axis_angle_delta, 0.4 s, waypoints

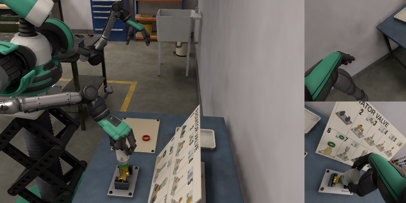R 482 -325 149, 0 1 -100, 96 -29 0, 36, tips 14 20 124, 24 72 126, 6 71 125, -10 40 62, -21 40 56. L 419 423 299, 0 0 -100, -100 0 0, 96, tips 15 12 123, 21 -106 124, 4 -106 125, -13 -107 122, -28 -104 102. Base. Camera 666 -1027 726, -10 87 -48, 99 11 0

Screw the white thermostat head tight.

right position: 0.0 0.1 -0.3; rotation: -0.01 0.00 -1.00 51.7; gripper: 2.2; thumb: 0.2 2.0 -0.5; index: -0.2 -1.3 -0.3; middle: 0.0 -1.0 -0.3; ring: 0.0 0.1 -0.3; little: 0.0 0.0 -0.2
left position: 0.1 0.1 0.0
base: 0.0 0.0 0.0
